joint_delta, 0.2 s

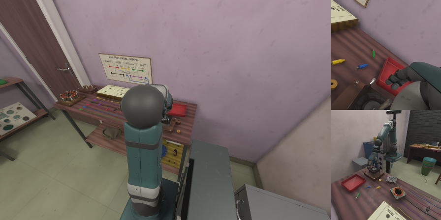R joints 82 8 120 15 13, 156 -498 109, 14 0 -99, -4 -100 0, 96, tips 15 -10 124, 21 104 124, 4 104 125. Torso joints 486. Base. Head -72 39. Camera -33 91 650, 24 -74 -63, -95 -31 0

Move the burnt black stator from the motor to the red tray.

R501526519454498500t500500500i500501500m500500500 B500500500
